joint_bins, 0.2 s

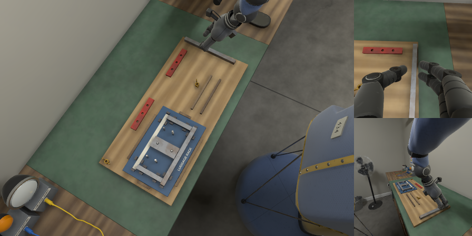R joints 140 55 -140 141 -66 -17 -91, 623 -359 86, 48 -11 -87, -23 -97 0, 27, tips 0 -26 176, 15 24 178, -15 24 178. Torso joints 544. Base. Camera 469 322 992, 16 -33 -93, -95 -32 -5

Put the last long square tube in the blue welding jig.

116 132 145 113 118 155 115 46 128 128 128 128 128 128 128 128 128 128 128 128 128
